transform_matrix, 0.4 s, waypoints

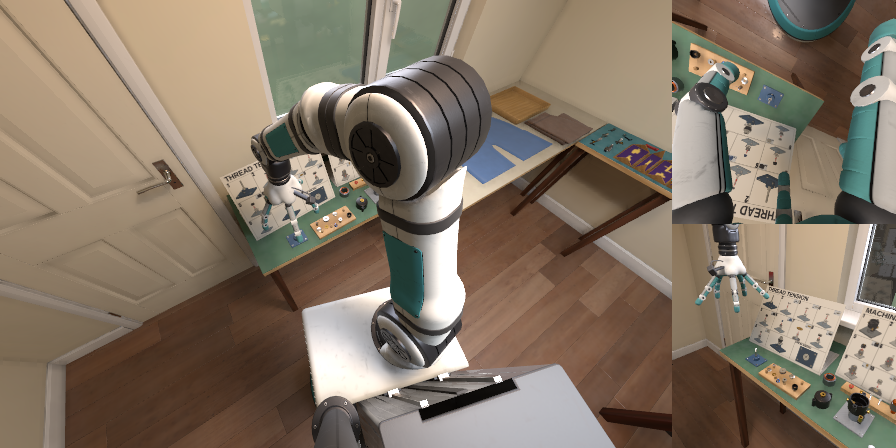R 479 205 296, 0 0 -100, 17 99 0, 156, tips 0 -86 147, 113 -37 129, 51 70 147, -51 70 147, -113 -37 129. Camera 9 171 906, 53 -14 -84, -24 -97 0
matrix: -0.986 0.169 -0.004 0.479 0.169 0.986 -0.003 0.205 0.004 -0.004 -1.000 0.296; gripper: 0.156; thumb: 0.000 -0.086 0.147; index: 0.113 -0.037 0.129; middle: 0.051 0.070 0.147; ring: -0.051 0.070 0.147; little: -0.113 -0.037 0.129

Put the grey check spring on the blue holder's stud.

matrix: -0.690 0.724 -0.003 0.510 0.724 0.690 -0.003 0.160 0.000 -0.004 -1.000 0.224; gripper: 0.126; thumb: 0.000 -0.072 0.147; middle: 0.041 0.055 0.147; ring: -0.041 0.055 0.147
